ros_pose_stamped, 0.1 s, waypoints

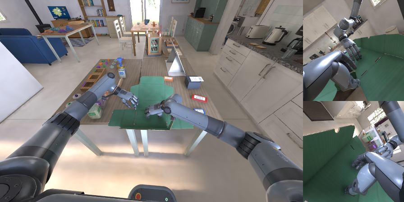R 555 20 840, 27 5 -96, -5 100 4, 60, tips 16 7 123, 27 84 124, 6 85 125, -16 85 121. L 604 178 875, -5 -30 -95, 19 93 -31, 32, tips 17 -22 124, 26 -70 125, 6 -69 125, -15 -70 121. Base. Head 4 45. Camera 126 5 1421, 70 5 -71, 7 -100 0
right_pose: {position: {x: 0.5546, y: 0.0199, z: 0.8402}, orientation: {x: -0.023, y: 0.990, z: 0.023, w: 0.138}}
right_gripper: {position: 0.0605}
right_thumb: {thumb_x: 0.0159, thumb_y: 0.0071, thumb_z: 0.1234}
right_index: {index_x: 0.0269, index_y: 0.0836, index_z: 0.1242}
right_middle: {middle_x: 0.0056, middle_y: 0.0845, middle_z: 0.1248}
right_ring: {ring_x: -0.0160, ring_y: 0.0849, ring_z: 0.1210}
left_pose: {position: {x: 0.6041, y: 0.1782, z: 0.8754}, orientation: {x: -0.097, y: -0.983, z: 0.156, w: 0.012}}
left_gripper: {position: 0.0315}
left_thumb: {thumb_x: 0.0169, thumb_y: -0.0218, thumb_z: 0.1239}
left_index: {index_x: 0.0256, index_y: -0.0702, index_z: 0.1247}
left_middle: {middle_x: 0.0056, middle_y: -0.0693, middle_z: 0.1251}
left_ring: {ring_x: -0.0147, ring_y: -0.0701, ring_z: 0.1212}
base: {forward: 0.0000, left: 0.0000, turn_left: 0.000}
head: {pan: 0.069, tilt: 0.792}

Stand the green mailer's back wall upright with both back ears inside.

right_pose: {position: {x: 0.5545, y: 0.0180, z: 0.8237}, orientation: {x: -0.026, y: 0.991, z: 0.023, w: 0.131}}
right_gripper: {position: 0.0578}
right_thumb: {thumb_x: 0.0170, thumb_y: 0.0092, thumb_z: 0.1238}
right_index: {index_x: 0.0269, index_y: 0.0835, index_z: 0.1247}
right_middle: {middle_x: 0.0056, middle_y: 0.0847, middle_z: 0.1248}
right_ring: {ring_x: -0.0165, ring_y: 0.0851, ring_z: 0.1210}
left_pose: {position: {x: 0.6078, y: 0.1776, z: 0.8739}, orientation: {x: -0.092, y: -0.984, z: 0.153, w: 0.015}}
left_gripper: {position: 0.0194}
left_thumb: {thumb_x: 0.0169, thumb_y: -0.0279, thumb_z: 0.1239}
left_index: {index_x: 0.0255, index_y: -0.0640, index_z: 0.1248}
left_middle: {middle_x: 0.0056, middle_y: -0.0617, middle_z: 0.1251}
left_ring: {ring_x: -0.0145, ring_y: -0.0630, ring_z: 0.1212}
head: {pan: 0.056, tilt: 0.806}
